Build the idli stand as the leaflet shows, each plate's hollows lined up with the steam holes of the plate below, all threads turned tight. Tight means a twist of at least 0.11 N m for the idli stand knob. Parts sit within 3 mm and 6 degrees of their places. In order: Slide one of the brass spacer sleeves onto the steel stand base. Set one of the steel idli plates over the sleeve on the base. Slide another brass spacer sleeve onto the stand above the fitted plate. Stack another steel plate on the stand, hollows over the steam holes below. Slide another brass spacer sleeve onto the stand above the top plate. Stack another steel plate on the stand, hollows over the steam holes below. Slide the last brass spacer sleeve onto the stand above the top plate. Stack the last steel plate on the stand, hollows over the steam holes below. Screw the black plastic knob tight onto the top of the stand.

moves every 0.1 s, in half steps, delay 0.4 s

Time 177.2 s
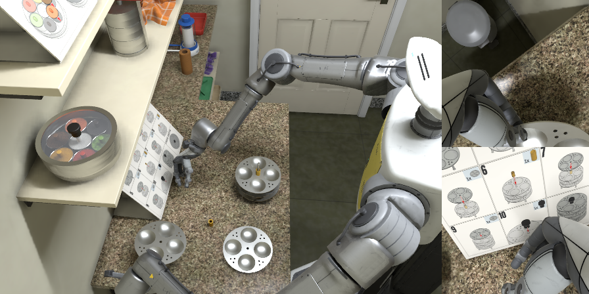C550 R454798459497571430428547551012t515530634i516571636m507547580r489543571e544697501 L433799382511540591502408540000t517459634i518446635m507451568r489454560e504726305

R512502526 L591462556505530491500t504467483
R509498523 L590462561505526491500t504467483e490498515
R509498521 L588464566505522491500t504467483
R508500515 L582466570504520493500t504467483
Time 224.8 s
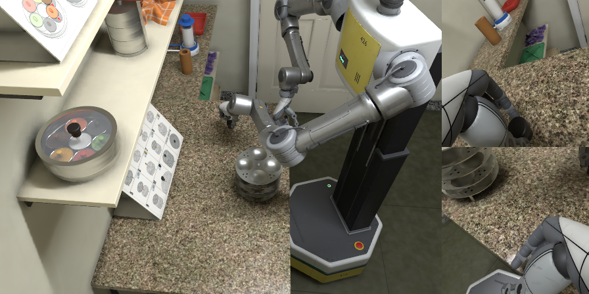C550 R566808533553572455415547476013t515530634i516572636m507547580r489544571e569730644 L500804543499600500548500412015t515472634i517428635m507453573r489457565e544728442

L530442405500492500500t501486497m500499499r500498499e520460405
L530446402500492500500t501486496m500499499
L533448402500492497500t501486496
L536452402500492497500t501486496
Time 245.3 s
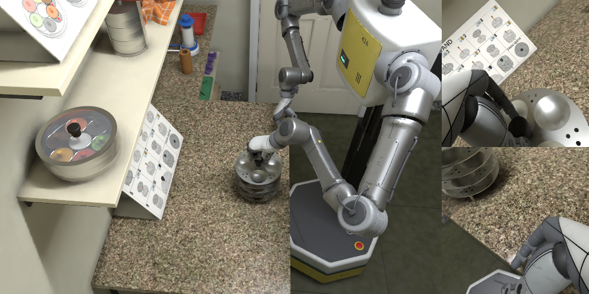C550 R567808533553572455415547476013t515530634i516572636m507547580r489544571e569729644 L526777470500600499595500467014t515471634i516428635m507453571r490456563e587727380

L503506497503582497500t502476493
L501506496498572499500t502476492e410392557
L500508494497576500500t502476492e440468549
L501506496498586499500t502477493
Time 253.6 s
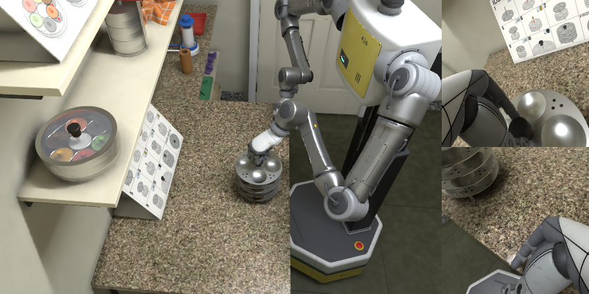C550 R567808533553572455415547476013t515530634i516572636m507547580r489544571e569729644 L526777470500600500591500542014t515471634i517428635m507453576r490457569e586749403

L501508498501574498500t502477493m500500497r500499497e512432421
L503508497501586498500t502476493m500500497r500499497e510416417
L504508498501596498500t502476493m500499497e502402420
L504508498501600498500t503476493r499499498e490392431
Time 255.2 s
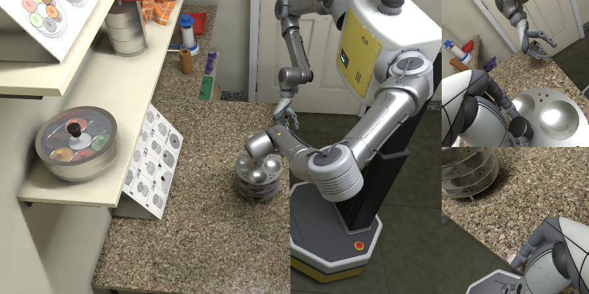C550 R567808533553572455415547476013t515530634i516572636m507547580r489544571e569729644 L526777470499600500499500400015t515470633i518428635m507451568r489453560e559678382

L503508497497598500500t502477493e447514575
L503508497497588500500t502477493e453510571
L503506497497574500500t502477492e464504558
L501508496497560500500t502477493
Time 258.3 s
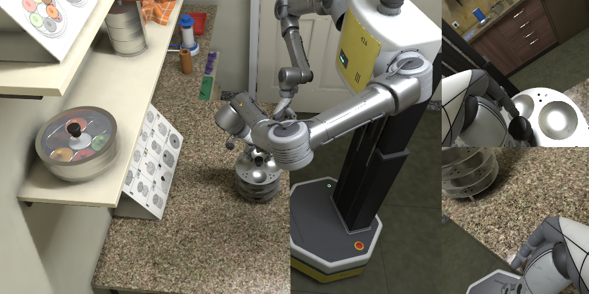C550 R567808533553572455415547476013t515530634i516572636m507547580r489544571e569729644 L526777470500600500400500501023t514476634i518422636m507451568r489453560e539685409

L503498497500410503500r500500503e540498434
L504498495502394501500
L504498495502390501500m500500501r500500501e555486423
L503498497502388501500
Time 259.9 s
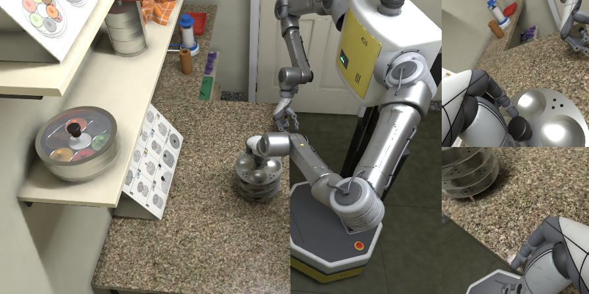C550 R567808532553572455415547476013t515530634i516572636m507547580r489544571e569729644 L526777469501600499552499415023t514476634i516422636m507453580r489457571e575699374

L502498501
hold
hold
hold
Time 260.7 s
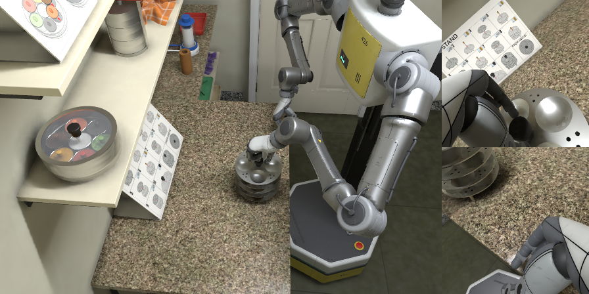C550 R566808533553572455415547476013t515530634i516572636m507547580r489544571e569729644 L526777469500600500596500473023t514476634i516422636m507453580r489457571e588730382

Lt501495500i500506500
Lt501494500i500501500
Lt501493498i501507498
Lt501484496i502517495m500500497r500500497
Lt502476492i504526491
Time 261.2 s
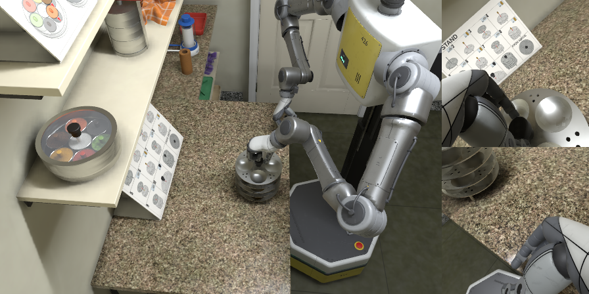C550 R567808533553572455415547476013t515530634i516572636m507547580r489544571e569729644 L526777470500600500596500473018t515473635i516426636m507453580r489457571e588730382

L501502498500508500500t502475491i504527490m500500496r500500497e496486492
L503506500500522500500t502474491m500500497r500500497e497474482
L503508500500538500500t503474492m500500497r500500497
L501508498500552500500t502474492m500500497r500500497
L501508498501566498500t502474492m500500497r500499497
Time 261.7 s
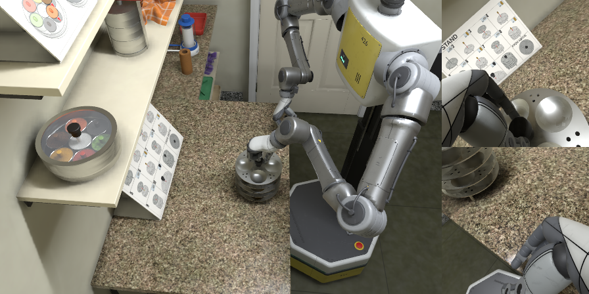C550 R567808533553572455415547476013t515530634i516572636m507547580r489544571e569729644 L526777470500600500596500473014t515471634i517428635m507453577r489457568e588730382

L503508497501580498500t502474491m500500497r500499497
L504508498501590498500t502474491m500500497r500499497e437374481
L504508498500598497500t502474491m500500497e408350503
L504506498500592497500t502474492m500499497r500499498e396344527
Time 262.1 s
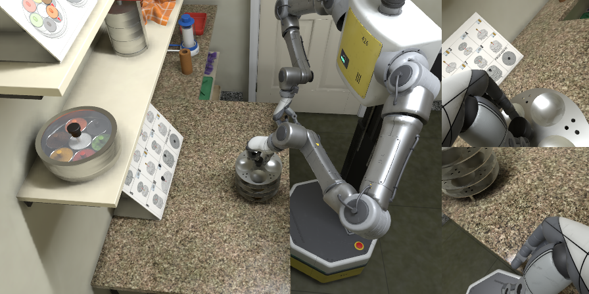C550 R567808533553572455415547476013t515530634i516572636m507547580r489544571e569729644 L526777470499600499584500446014t515471634i516429635m507453573r489456565e587722378

L501506498501578498500t502474492
L501508496498570499500t502474492r500498499e417406555
L500508494497574500500t502474492e451488542
L503506497498586499500t502475492e465534536
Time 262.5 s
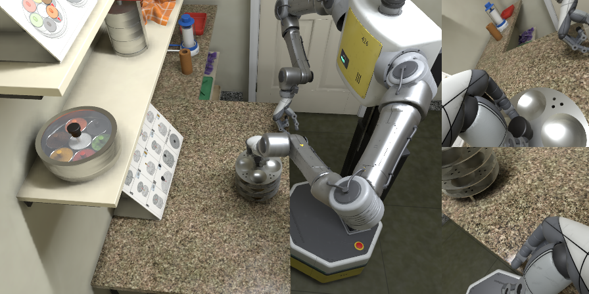C550 R567808532553572455415547476013t515530634i516572636m507547580r489544571e569729644 L526778470499600499534500406014t515471634i516428635m507453569r489455561e575698374

L503506497500594497500t502475492
L503506497500600497500t501475492
L501506498498602496500t501475492e442526572
L503506497497604497500t501476492
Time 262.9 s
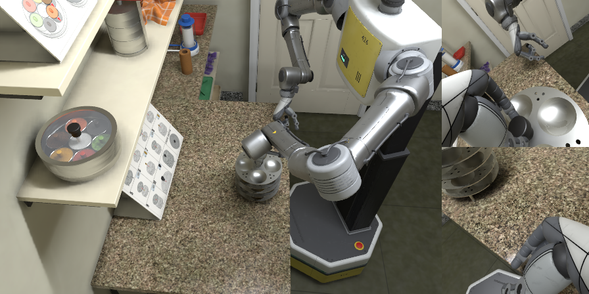C550 R567808533553572455415547476013t515530634i516572636m507547580r489544571e569729644 L526778470498600499482499402014t515470634i516428635m507452568r489453560e559679382

L503506497498598499500t501476492e445510577
L503506497498588499500t501476492
L503506497497572500500t501475492
L503506497497556500500t501475492
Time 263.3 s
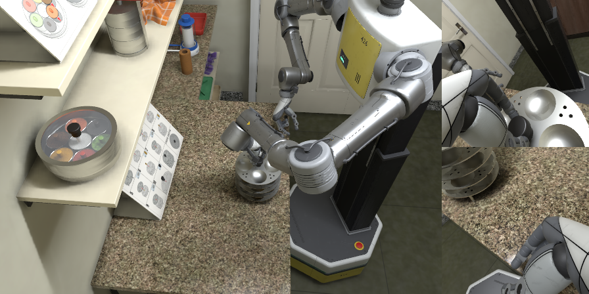C550 R566808533553572455415547476013t515530634i516572636m507547580r489544571e569729644 L526778470499600501429500430014t515470634i516428635m507452568r489453560e551686392

L503506497497538500500t501475492e482502534
Lt501475492i505527491
L503506497500506500500t501475492
Lt500475492
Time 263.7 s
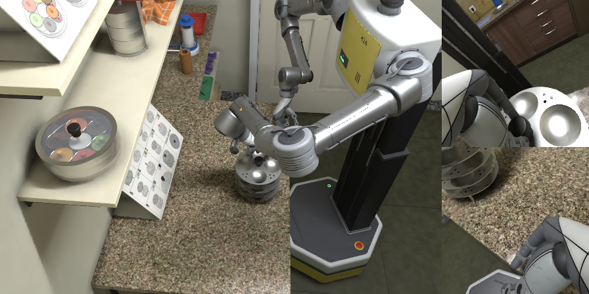C550 R567808533553572455415547476013t515530634i516572636m507547580r489544571e569729644 L526778470500600500401500489014t515470634i516428635m507452568r489453560e542687405

Lt501475492
L503500497t501475492
Lt501475492
Lt501475492
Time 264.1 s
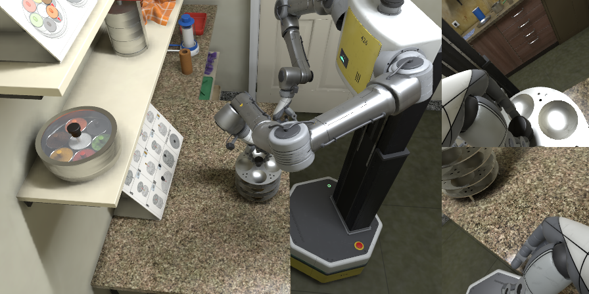C550 R567808533553572455415547476013t515530634i516572636m507547580r489544571e569729644 L526778470500600500400500501014t515470634i518428635m507452568r489453560e540687409

Lt501475492
L503498497t501475492
Lt501475492
Lt501475492
Lt501475492
Lt501475492
Lt501475492
Lt502475492
Lt502475492
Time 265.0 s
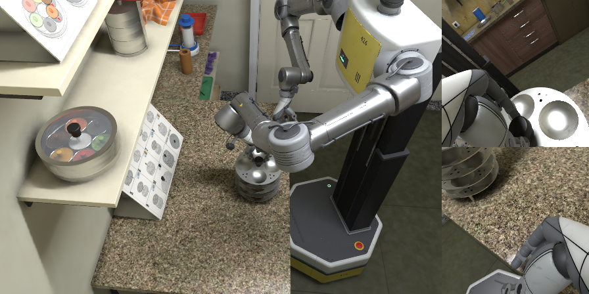C550 R567808533553572455415547476013t515530634i516572636m507547580r489544571e569729644 L526777470500600500400500501015t515471634i518428636m507452568r489453560e540687409

Lt502479494i502522493
Lt500492498i500508498
Lt500501500i500499500
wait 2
Lt500501500i501500500
Lt500502500i501498500
Lt499505500i500495500m500501503r500501503
Li498495500m500501506r500501505
Lt500503500i498498500m499500506r500501506
L503498500500498500500m499500507r500501506
L503498500500488500500m499500506r500501505
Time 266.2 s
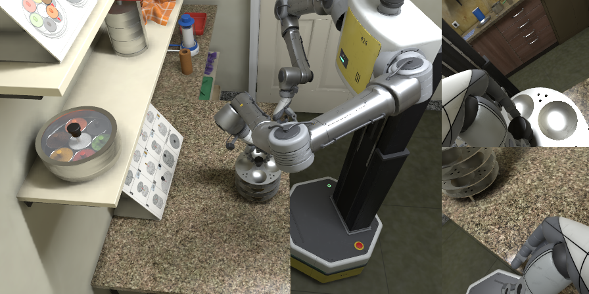C550 R567808533553572455415547476013t515530634i516572636m507547580r489544571e569729644 L526777470500600500400500501019t515474634i519425636m507452568r489453560e540687409

L503498500500472500500m500500505r500502504
L503500497500442500500
L504500495502412501500e538502440
L504498495502396501500m500500501r500500501
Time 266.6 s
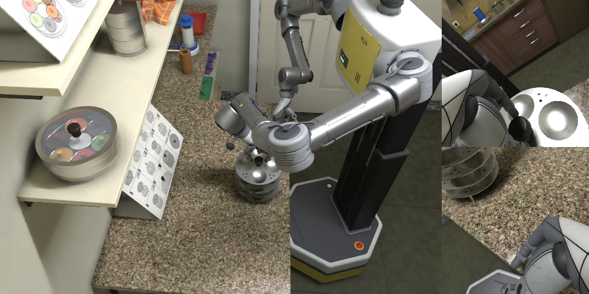C550 R567808533553572455415547476013t515530634i516572636m507547580r489544571e569729644 L526777470500600500400500500024t514477634i517421636m507453575r489455567e540687409

L503498497502392501500e555488423
L503500497502392501500
L501498498502392501500
L501496498502402501500
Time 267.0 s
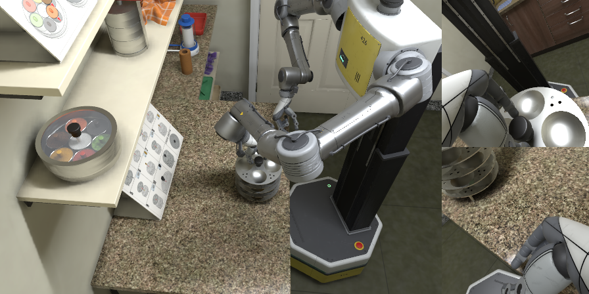C550 R566808533553572455415547476013t515530634i516572636m507547580r489544571e569729644 L525777470500600499411499454024t514477634i517421636m507453580r489457571e544687401

L504498498502414501500
L506498500503422503500e546506461
L506498502504422501500e577572450
L507498504504420501500
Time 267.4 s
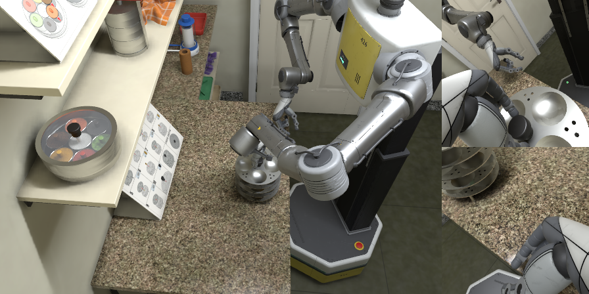C550 R567808533553572455415547476013t515530634i516572636m507547580r489544571e569730644 L525777469500600498467499406024t514477634i517421636m507453580r489456571e556684386

L506502500500412503500
L503500500499402504500
L500500500502392504500
L500498500502390504500
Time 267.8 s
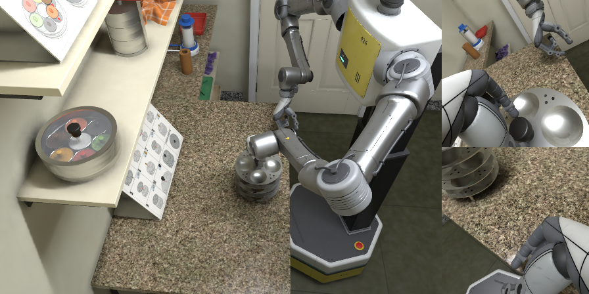C550 R566808533553572455415547476013t515530634i516572636m507547580r489544571e569729644 L525777470501600499516499401024t514477634i517421636m507453580r489456571e566687377

L500498500499390504500
L500500500497390503500
L502500501497390503500e491610600
L504500501499392502500e472588607
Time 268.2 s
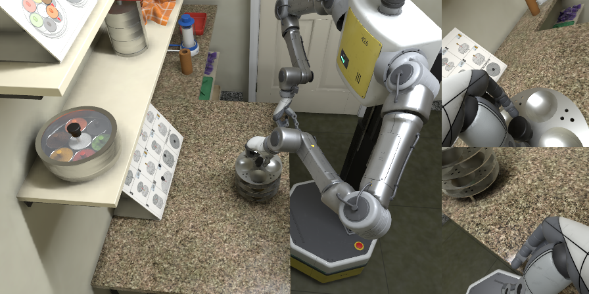C550 R567808532553572455415547476013t515530634i516572636m507547580r489544571e569729644 L526777469501600500580499441024t514477634i517421636m507453580r489456571e584715375

L504498501497414500500
L502498501497454500500
L503498500
hold
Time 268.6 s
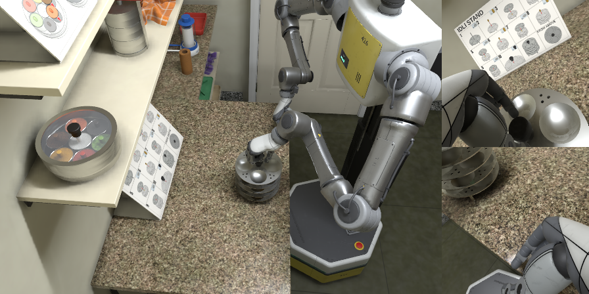C550 R567808533553572455415547476013t515530634i516572636m507547580r489544571e569729644 L526777469500600501599500513024t514477634i517421636m507453580r489456571e589740390

hold
hold
Lt500499500i499503500
Lt501495500i500506500
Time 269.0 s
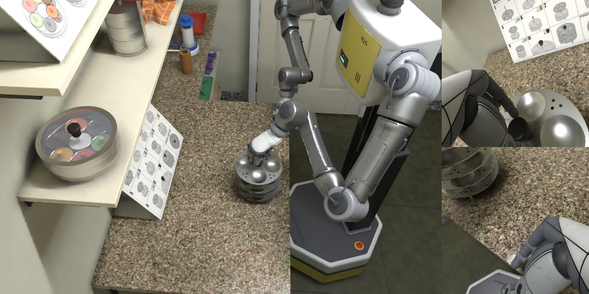C550 R566808533553572455415547476013t515530634i516572636m507547580r489544571e569729644 L525777470500600501591500542024t514477634i517421636m507453580r489456571e586749402

hold
Li500507499
Lt501497500i500502499
Lt500500501
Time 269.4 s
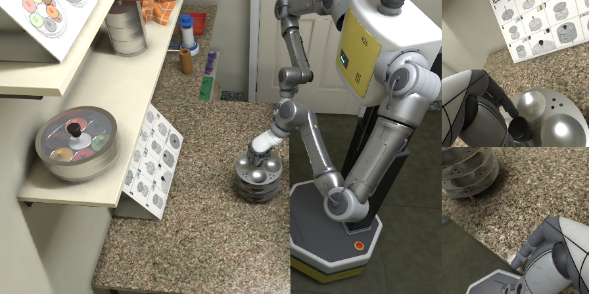C550 R567808533553572455415547476013t515530634i516572636m507547580r489544571e569729644 L526777470500600500591500542024t514477634i517422636m507453580r489456571e586749402

Lt500492498i501510498m500500499r500500499
Lt501483495i502520495m500500496r500500497
L503498500499502502500t502475492i504526491
L503502500499514502500t502476492m500500497r500500497e499484483
L503506500500526500500t502475492i504526491m500500497r500500497
L503506500501542498500t502476492m500500497r500500497
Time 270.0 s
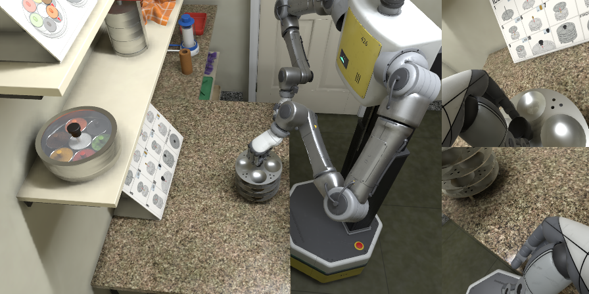C550 R567808533553572455415547476013t515530634i516572636m507547580r489544571e569729644 L526777470500600500591500542016t515472634i517427635m507453580r489456571e586749402

L501506498501556498500t502476492m500500497r500500497
L503506497500570500500t502476492m500500497r500499497e509432424
L503506497500582500500t502475492m500500497r500499497
L503506497501592498500t502476492m500500497r500499497
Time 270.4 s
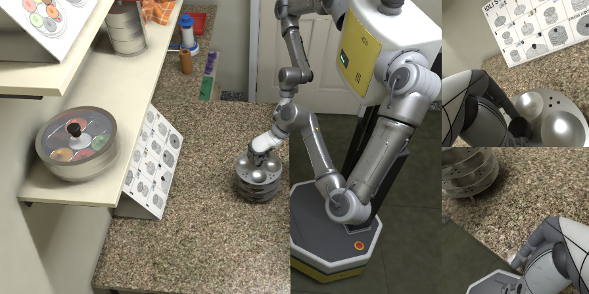C550 R567808533553572455415547476013t515530634i516572636m507547580r489544571e569729644 L526778470499600500595501530014t515471634i517429635m507453575r489456567e586746399

L503506497501598498500t502475492m500500497
L504506495501600498500t502475492m500499497r500499498e474382444
L504506495501602498500t502475492
L503506497501604498500t501475492r500499499
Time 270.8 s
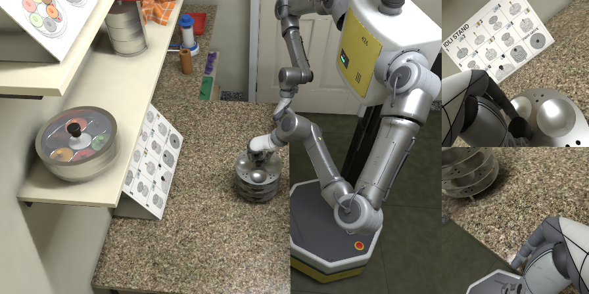C550 R567808533553572455415547476013t515530634i516572636m507547580r489544571e569729644 L525778470499600499598500479015t515471634i516429635m507453571r489455563e587733385

L504506498503600497500t501476492
L503506497501586496500t501476492
L501506496500570497500t501476492
L501506493497564500500t501475493e427418556
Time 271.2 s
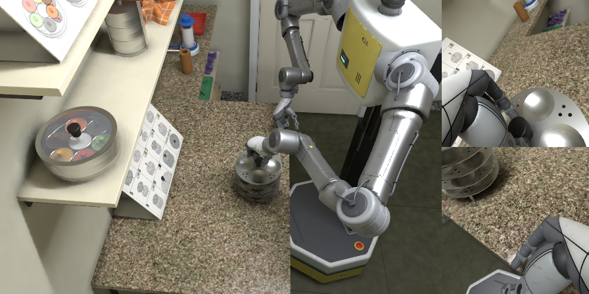C550 R567808533553572455415547476013t515530634i516572636m507547580r489544571e569729644 L526778470499600499559500420015t515471633i516429635m507452568r489454561e581710374

L501506493497572500500t501476493e459504539
L502506494498586499500t501476493
L504506495500598497500t501476492
L503506497498602496500t501475492
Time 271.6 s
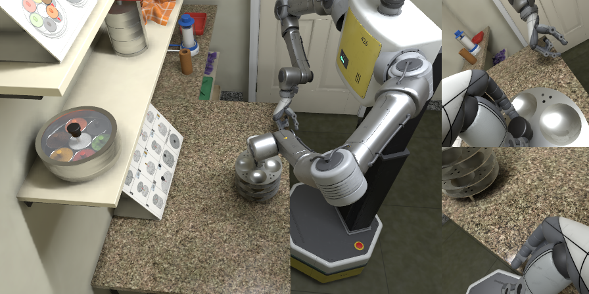C550 R567808533553572455415547476013t515530634i516572636m507547580r489544571e569729644 L526778470499600500505500400015t515471633i516429635m507452568r489454560e562680380

L504506498497602497500t501476493
L504506498498602499500t501476493e441518579
L504506498498594499500t501476493
L503506497498584499500t501475492
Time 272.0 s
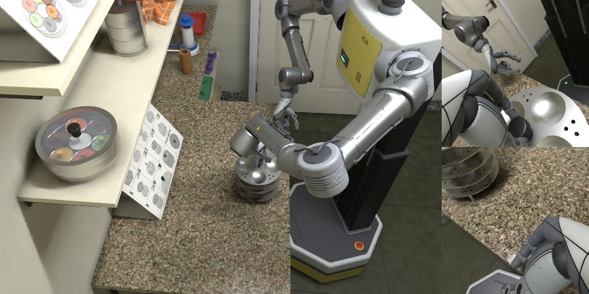C550 R567808533553572455415547476013t515530634i516572636m507547580r489544571e569729644 L526778469498600500454500411015t515471633i516429635m507452568r489454560e555682387

L503506497497568500500t501475492e468500554
L503506497497554500500t501475492
L503506497497534500500t501475492
Lt500475492
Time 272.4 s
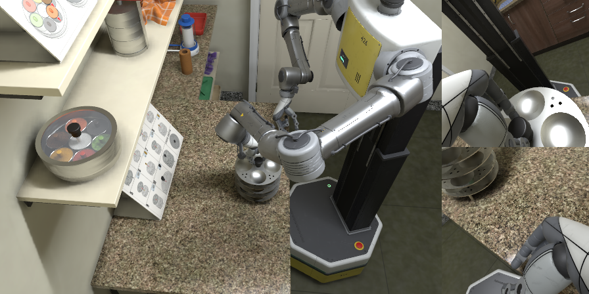C550 R567808533553572455415547476013t515530634i516572636m507547580r489544571e569729644 L526778469500600501408500461015t515472634i516429635m507452568r489454560e545686400

Lt500475492
Lt500475492
L501500498500500500500t500475492
Lt500475492
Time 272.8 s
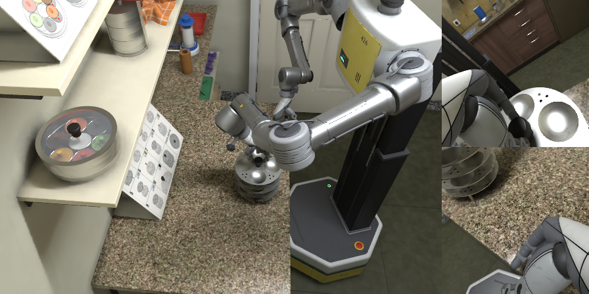C550 R567808533553572455415547476013t515530634i516572636m507547580r489544571e569729644 L526778469500600500400500500015t515472634i516429635m507452568r489454560e540685409

L503500497t500475492
Lt500475492
Lt500475492
L503498500t500475492
Lt500475492
Lt500475492
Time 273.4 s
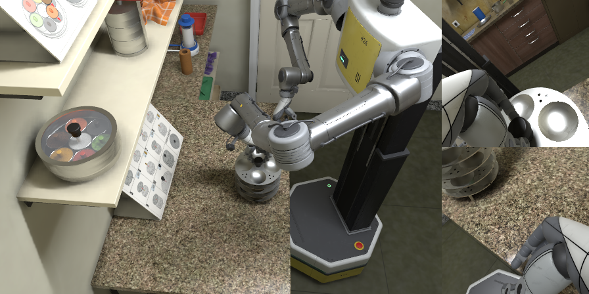C550 R567808533553572455415547476013t515530634i516572636m507547580r489544571e569729644 L526778469500600500400500500015t515472634i516429635m507452568r489454560e540685409

Lt500475492
Lt500484496i503515496
Lt500497500i501503500
Lt500501500i500499500
L503500497
Lt500500499i500500499
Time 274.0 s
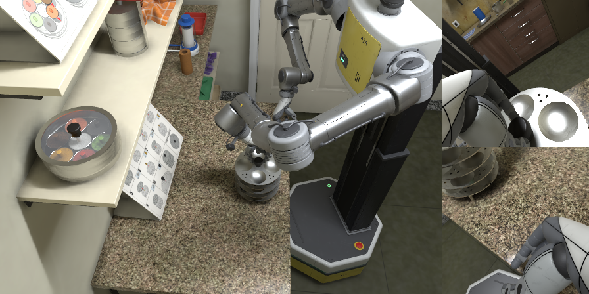C550 R567808533553572455415547476013t515530634i516572636m507547580r489544571e569729644 L526778469500600500400500500015t515472634i516429635m507452568r489454560e540685409

Lt500501500i500499500
Lt500504500i500496500
Lt499505500i500494500m500501505r500502504
Lt500503500m500502508r500503507
Lt500500501i500498500m500501509r500503507
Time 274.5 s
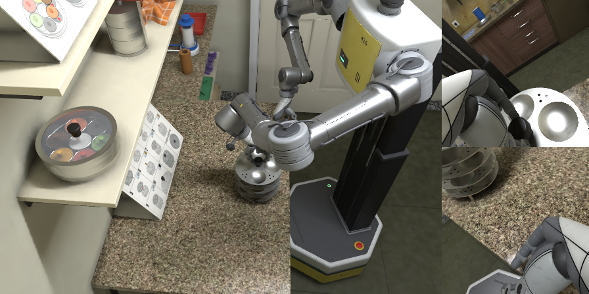C550 R567808533553572455415547476013t515530634i516572636m507547580r489544571e569729644 L526778469500600500400500500019t515474634i516427635m507452568r489454560e540685409

L503498500500496500500t500499500m500500507r500501506
L500496500500484500500t500499500r500500504
L500496500500462500500m500500503r500499503
L501498498500428500500e529500451
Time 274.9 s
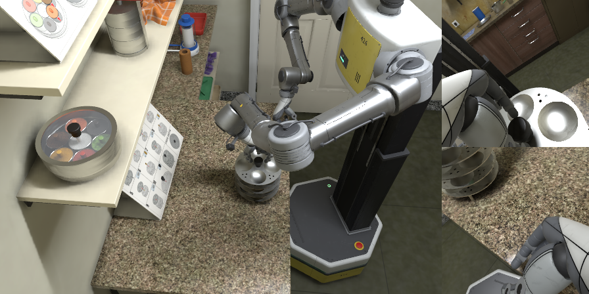C550 R566808533553572455415547476013t515530634i516572636m507547580r489544571e569729644 L526778469500600500400500500025t514478634i516421635m507453574r489457566e540685409

L503500497502404501500
L504498495502394501500e552492423
L504498495502392501500
L503498497502392501500
